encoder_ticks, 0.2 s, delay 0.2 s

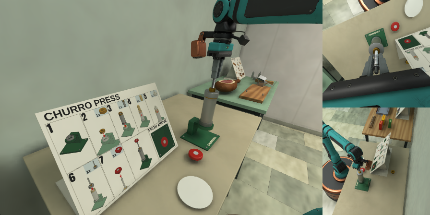R joints 19 -16 103 0 93 -24, 459 -136 315, 0 0 -100, -10 100 0, 15. Base. Camera 122 420 435, 70 -58 -41, -62 -79 5
2263,1863,3221,2048,3111,1770,15,0,0,2048

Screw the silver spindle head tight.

2266,1865,3219,2051,3109,2449,0,0,0,2048
